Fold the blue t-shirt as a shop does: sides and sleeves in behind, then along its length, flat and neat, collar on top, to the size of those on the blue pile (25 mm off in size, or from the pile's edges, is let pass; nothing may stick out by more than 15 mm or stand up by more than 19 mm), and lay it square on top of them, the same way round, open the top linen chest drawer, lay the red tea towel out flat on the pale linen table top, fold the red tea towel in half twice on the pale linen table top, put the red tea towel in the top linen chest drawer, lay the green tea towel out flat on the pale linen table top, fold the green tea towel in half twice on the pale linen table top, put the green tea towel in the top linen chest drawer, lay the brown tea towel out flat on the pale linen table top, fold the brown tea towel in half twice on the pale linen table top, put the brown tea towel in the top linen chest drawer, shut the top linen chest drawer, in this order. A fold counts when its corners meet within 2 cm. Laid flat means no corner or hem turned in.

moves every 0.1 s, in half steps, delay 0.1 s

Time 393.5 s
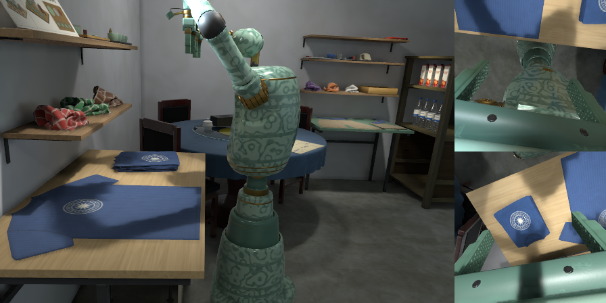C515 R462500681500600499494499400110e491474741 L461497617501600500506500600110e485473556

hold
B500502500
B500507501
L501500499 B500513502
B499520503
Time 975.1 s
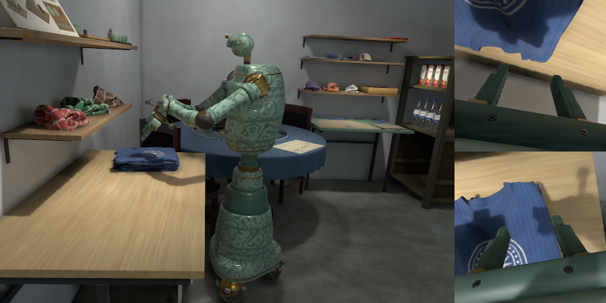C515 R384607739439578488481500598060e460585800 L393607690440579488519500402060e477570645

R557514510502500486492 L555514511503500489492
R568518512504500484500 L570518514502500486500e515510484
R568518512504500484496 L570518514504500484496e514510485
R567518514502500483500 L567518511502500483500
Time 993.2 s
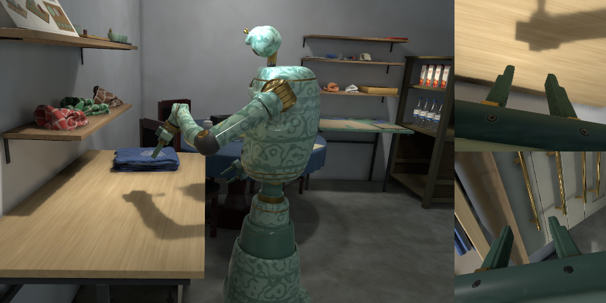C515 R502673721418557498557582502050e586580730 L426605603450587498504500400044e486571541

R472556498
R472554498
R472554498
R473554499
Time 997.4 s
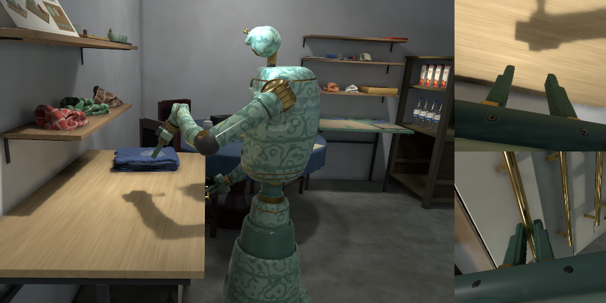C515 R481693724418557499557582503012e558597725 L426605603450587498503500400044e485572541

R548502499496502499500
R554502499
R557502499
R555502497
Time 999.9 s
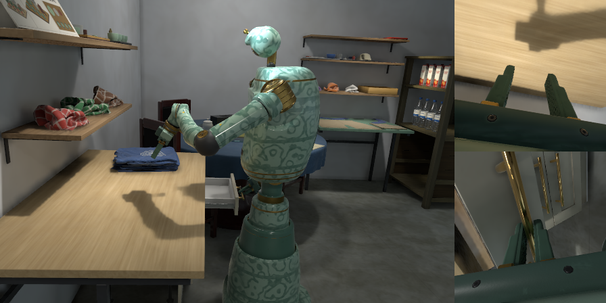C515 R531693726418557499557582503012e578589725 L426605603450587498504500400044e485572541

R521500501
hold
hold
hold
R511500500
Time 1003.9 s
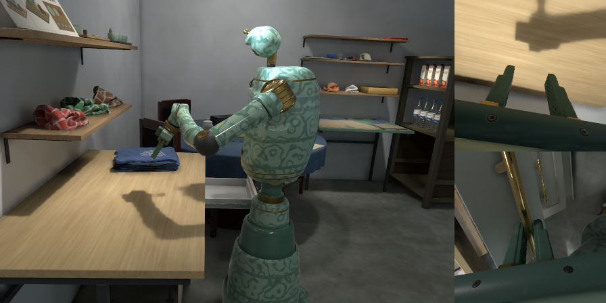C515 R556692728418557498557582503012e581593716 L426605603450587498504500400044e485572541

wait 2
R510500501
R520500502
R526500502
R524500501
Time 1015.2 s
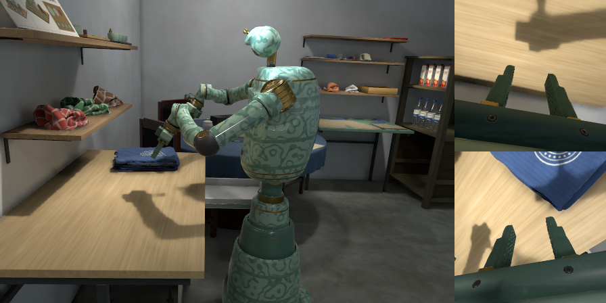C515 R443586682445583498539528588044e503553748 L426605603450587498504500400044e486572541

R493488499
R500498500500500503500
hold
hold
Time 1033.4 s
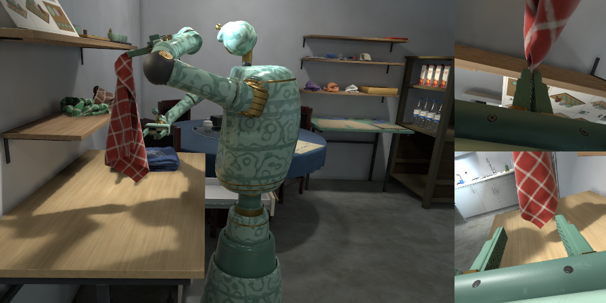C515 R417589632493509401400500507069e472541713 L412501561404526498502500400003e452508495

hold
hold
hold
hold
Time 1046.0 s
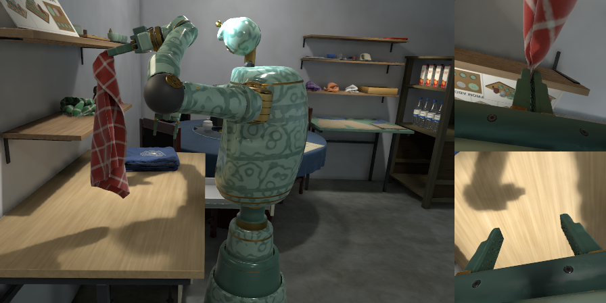C515 R431591641486599500599514501081e490543692 L414501501405531498502500400003e467522441

R498498528 L509508418500500494500
R497500530 L511510419
R497500530 L514514425500498497500
R495498528 L514516433500498494500
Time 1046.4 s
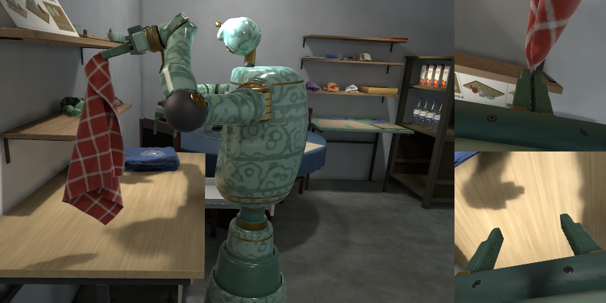C515 R430591647486599500599514501081e493541693 L416503484406534498502500400003e482529430

R495498528 L511518447500500494500
R497498530 L508520463500500494500
R497500530 L505524480501500493500
R495500528 L504526493500502492500
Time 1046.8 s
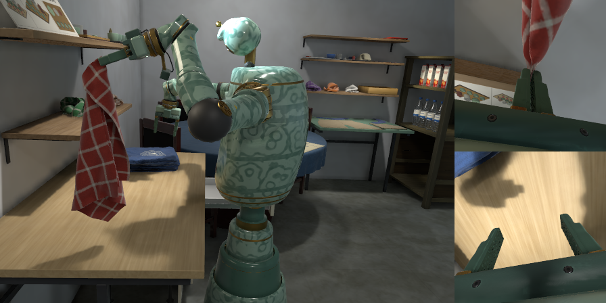C515 R429591653486599500599514501081e496540695 L418508476408538498502500400003e492531425

R496500521 L501532501500502489500
R499498513 L500536506500502489500
L499542510500502489500
L500544511500502489500
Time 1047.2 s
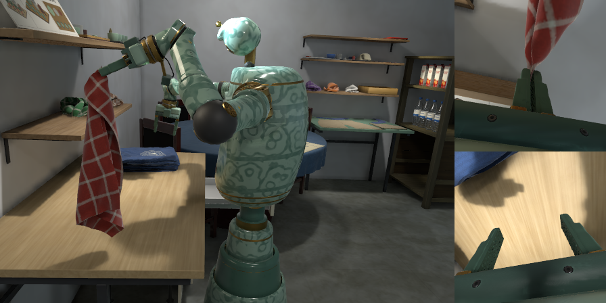C515 R429591656486599500599514501081e497539695 L418515477411545499500500400003e494532425

L502546516501502487500
L500548517501502487500
L501552520500504489500
L501556525498504487500
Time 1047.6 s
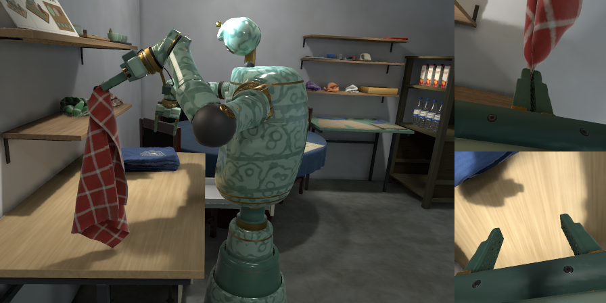C515 R429591656486599500599514501081e497539695 L418526481415553501499500400003e494534425

L501558531498504487500
L500564538500504486500
L500568547500506486500
L500570555498506484500
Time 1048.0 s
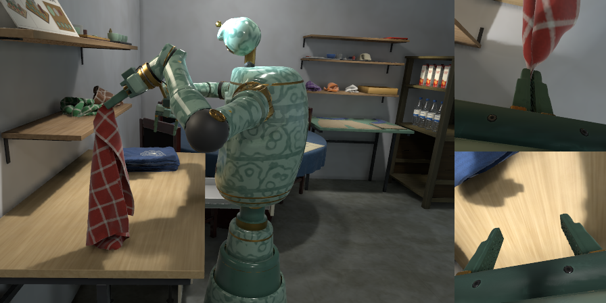C515 R429591656486599500599514501081e497539695 L418540489421561504495500400003e488538428

L500574561498506484500
L502576568500506486500e444542541
L502578571500504486500
L502578574498504484500
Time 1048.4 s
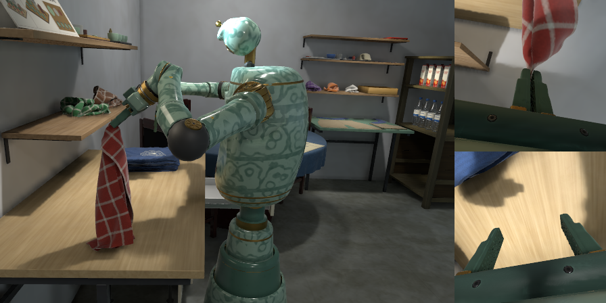C515 R429591656486599500599514501081e497539695 L418556502428569506491500400003e476546436

L501578575497506486500
L502578576498506487500
L502574574500506486500
L503570572500506486500
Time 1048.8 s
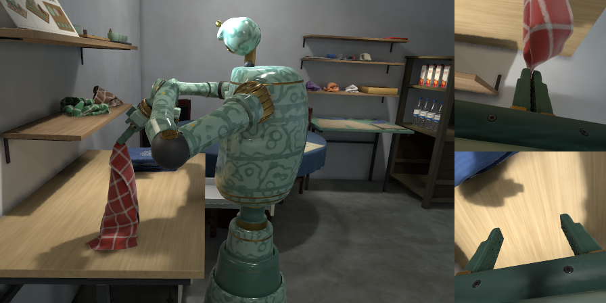C515 R429591656486599500599514501081e497539695 L418572518436577508488500401003e466555448

L503568569498506487500
L503566566498506490500
L505562565500506492500e486546556
L505558565500506494500
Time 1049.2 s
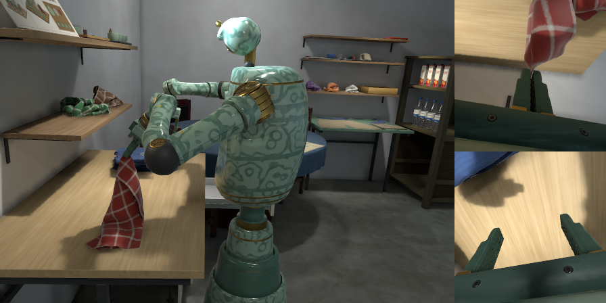C515 R429591656486599500599514501081e497539695 L418587533443582509484500401003e461564460

L506558566500506494500
L509558566500508494500
L509558566498508496500
L510556568500508497500
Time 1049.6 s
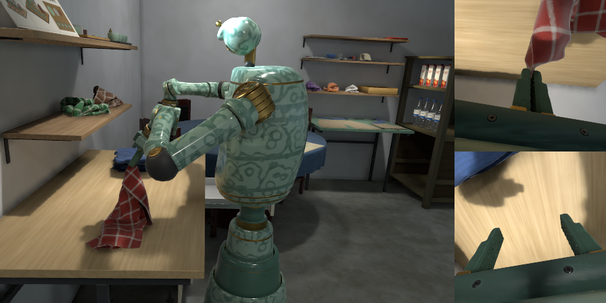C515 R429591656486599500599514501081e497539695 L419600547447584511479499402003e459571472

L512554566500506497500
L512554566500506494500
L512552566500508494500
L512550563501508496500
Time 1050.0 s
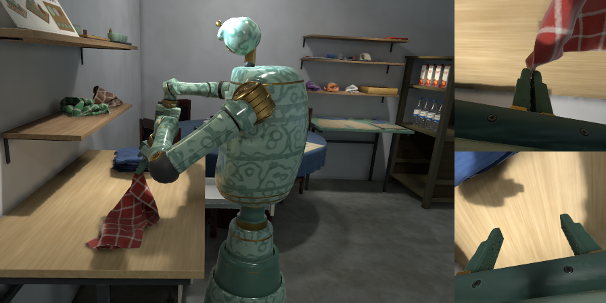C515 R429591656486599500599514501081e497539695 L421611561451586513474499403003e458577484

L512550563501506496500
L510548562498506496500
L510546562498508496500
L511546561500508494500
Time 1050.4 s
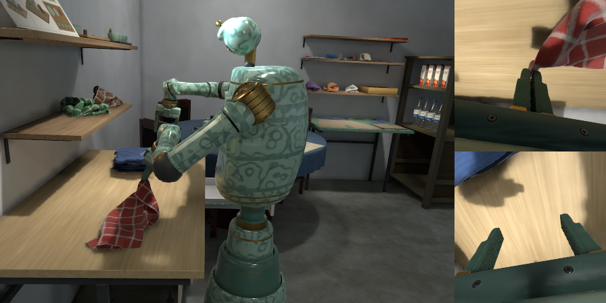C515 R429591656486599500599514501081e497539695 L424622575454588514469499405003e459580496

L509542558500506497500
L509542555501506499500
L507540554501506499500
L507540554501506499500
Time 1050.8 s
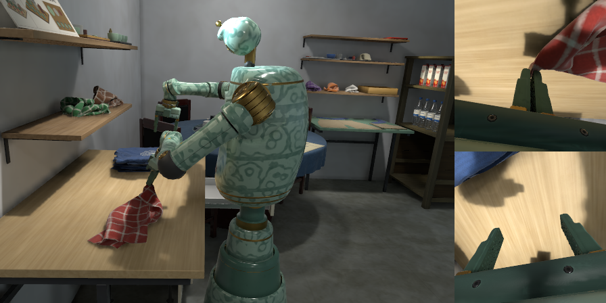C515 R429591656486599500599514501081e497539695 L426631587457589516465500406003e461581507

L507538554500506497500
L507536554500506497500
L507534551501506499500
L508532546501506499500
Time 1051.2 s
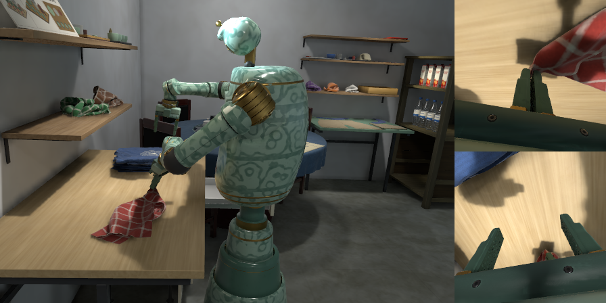C515 R429591656486599500599514501081e497539695 L427640599459590517461500408003e464581519

L504518528
hold
L499500499
hold
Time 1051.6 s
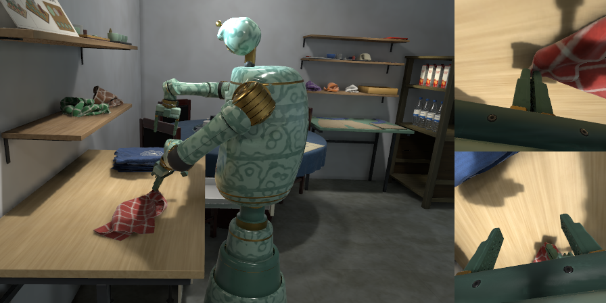C515 R429591656486599500599514501081e497539695 L428642602460590518460500408003e465581523

hold
hold
L500500503500500500512
L500500506500500500527
L500498506
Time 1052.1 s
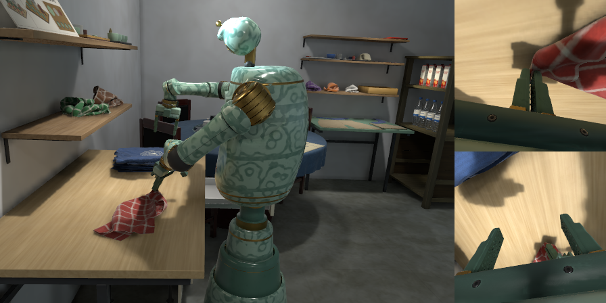C515 R429591656486599500599514501081e497539695 L427642603460590518460500408028e465581524

L502492504500500500505
L503476503498492496500
L507456501498482493505
L507438501497476492500
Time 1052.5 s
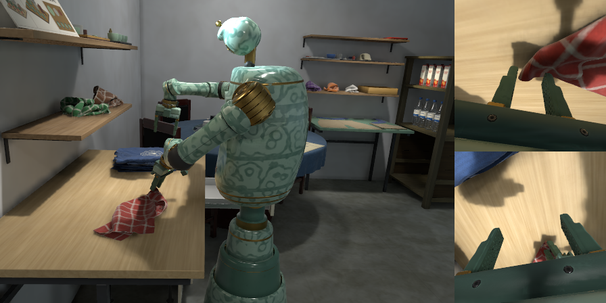C515 R429591656486599500599514501081e497539695 L428639603461591516464500407040e465580525

L507432498497474492500
L505440491500472492500
L502452480504466490503
L498460468507462490500
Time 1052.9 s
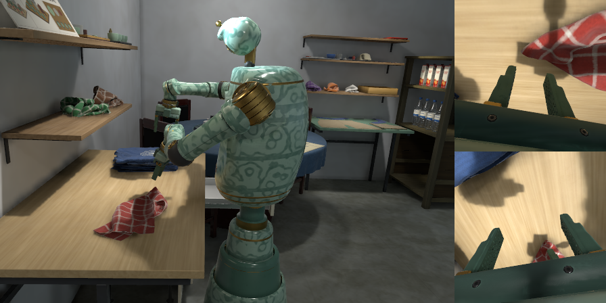C515 R429591656486599500599514501081e497539695 L429626602464593508483502402043e464578527

L497462456507462490500
L496462444505462491500e504520473
L495464435505464491503
L495468427505464491500
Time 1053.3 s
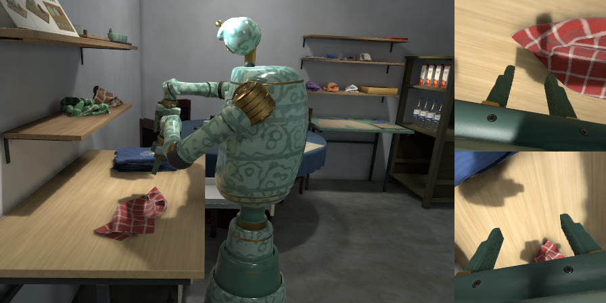C515 R429591656486599500599514501081e497539695 L428618593469595504510508401046e465581522

L494470420505462491500
R501500499 L495472415505462489500
R501500496500500500496 L495472415505462489503e479494435
R501500493 L494474414505462491500e457468415
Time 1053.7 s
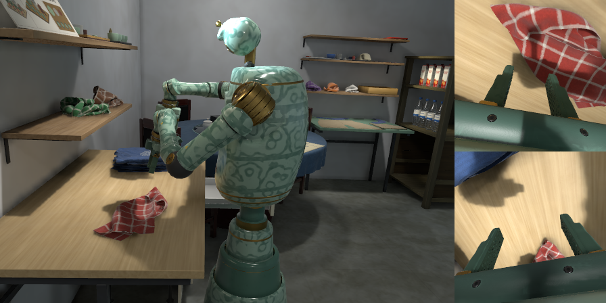C515 R429591656486599500599514501078e497539695 L427611576475597502537511408049e464584510

R498500487501500499500 L494476414505462491500e451452406
R499502480 L496480417505462489500e457446406
R499504475500500497495 L498482418505462489503e468450412
R499506469 L498482421505462491500
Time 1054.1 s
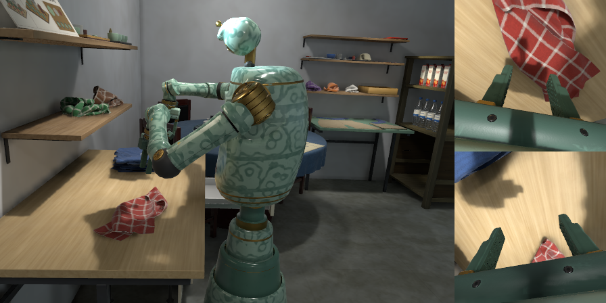C515 R429591653487599500599513501072e494541694 L426606559480598500561512422052e455574491

R499506460 L498482421506460494500
R497506453 L498484421506462494500
R497508448500498497496 L499486419506462494503
R497510442 L499486419506462494500e515480432
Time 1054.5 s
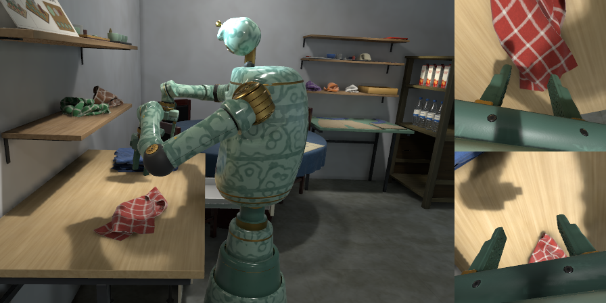C515 R428593644488599500599512501068e488544691 L426603542484599500581513442055e456569475

R496510438500500497497 L499486419506462494500e519482433
R494508434 L501488418504462496500e522480433
R495510432 L498488418504462496503e527478434
R495510429 L499490417504462496500e532480437
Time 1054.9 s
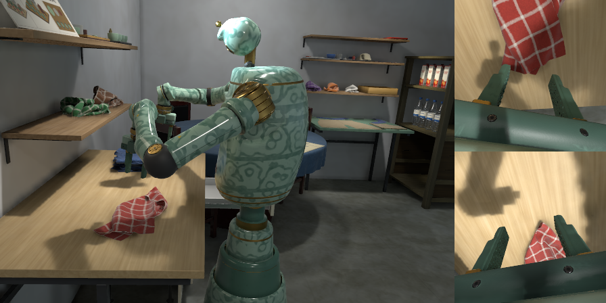C515 R427595630490599500599510502065e478549684 L425600525487599499594512467058e461565460

R497512425500500497495 L501492418506462494500e537482438
R495512424 L501496418506462494500e539484441
R495510429 L499496422504464496500e538484448
R497506453 L502498449501476499500
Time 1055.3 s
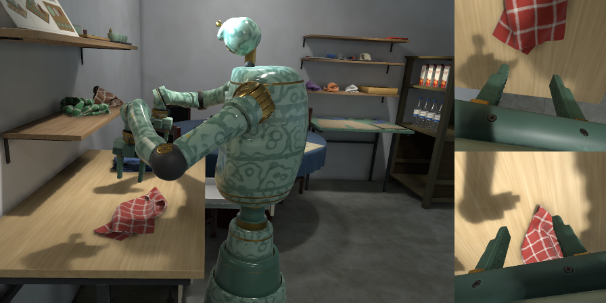C515 R426598615491600501600509502060e466553675 L425599508491600500599509496058e469562448

L501498482500492500503
hold
R500500503499498499500
hold
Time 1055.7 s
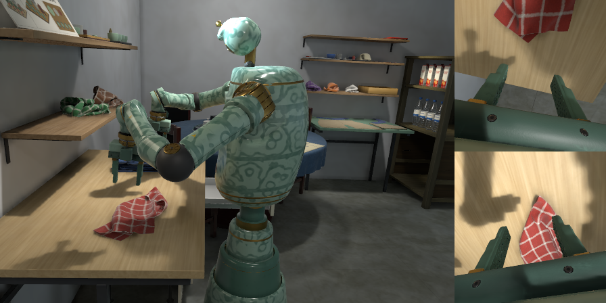C515 R425598611491600500600509502060e465553673 L425598503491600500600509502061e471561446

R501500499500500500500 L501500499
hold
hold
hold
